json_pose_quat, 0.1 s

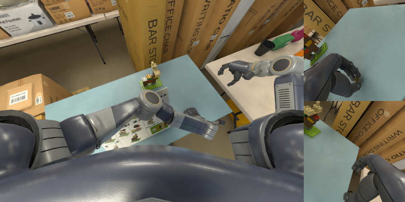R 443 -399 1018, 0 0 -100, 94 34 0, 61, tips 15 8 124, 24 85 126, 6 84 125, -10 40 66, -21 39 59. L 287 -252 802, 0 0 -100, -99 -14 0, 7, tips 15 -33 124, 25 -55 126, 6 -55 125, -10 -40 61, -21 -39 55. Base. Head 0 66. Camera 92 -3 1508, 41 0 -91, 0 -100 0
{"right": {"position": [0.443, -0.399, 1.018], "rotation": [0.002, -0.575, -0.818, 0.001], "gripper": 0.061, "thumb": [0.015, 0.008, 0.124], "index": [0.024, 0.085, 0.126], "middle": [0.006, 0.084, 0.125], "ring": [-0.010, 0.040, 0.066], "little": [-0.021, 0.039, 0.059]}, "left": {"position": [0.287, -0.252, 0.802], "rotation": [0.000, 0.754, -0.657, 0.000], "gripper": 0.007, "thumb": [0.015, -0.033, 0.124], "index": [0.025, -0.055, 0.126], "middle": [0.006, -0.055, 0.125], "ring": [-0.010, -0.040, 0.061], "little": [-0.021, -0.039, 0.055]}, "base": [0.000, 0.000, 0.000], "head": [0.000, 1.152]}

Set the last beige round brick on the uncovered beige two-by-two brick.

{"right": {"rotation": [0.001, -0.575, -0.818, 0.002], "thumb": [0.015, 0.009, 0.124], "little": [-0.021, 0.039, 0.060]}, "left": {"position": [0.287, -0.252, 0.807], "gripper": 0.000, "thumb": [0.017, -0.044, 0.121], "index": [0.023, -0.048, 0.123], "middle": [0.006, -0.051, 0.123], "ring": [-0.010, -0.040, 0.060], "little": [-0.020, -0.039, 0.054]}}
